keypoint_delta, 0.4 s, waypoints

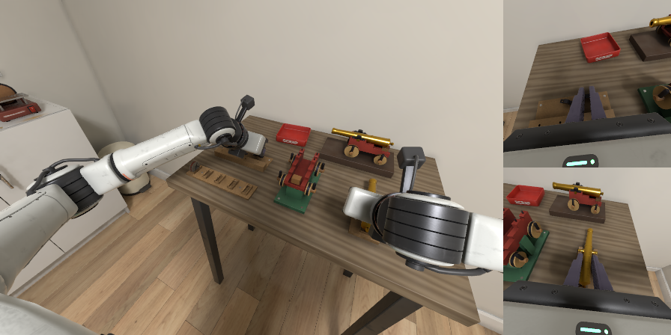R 269 351 291, 36 67 65, 88 0 -48, 23. L 23 367 539, 36 68 64, 87 0 -49, 13. Base. Head 22 39. Camera 390, 0 63 78, 100 0 0

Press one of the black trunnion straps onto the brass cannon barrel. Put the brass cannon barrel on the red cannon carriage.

R488470508520500488480500510 L500500500489499506512499493 B500500500 E500500
